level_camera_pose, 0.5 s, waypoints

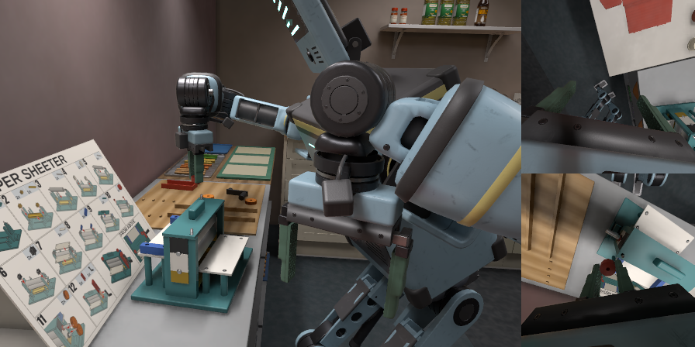R -154 265 886, 1 100 1, 53 0 -85, 25. L 93 232 362, 0 100 0, -85 1 52, 110. Base. Camera 471, 1 27 96, 100 -3 0
R461566472501600501553500415025 L523558340500600500415501552110 B500500500

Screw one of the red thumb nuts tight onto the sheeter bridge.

R463567464501600501558500418020
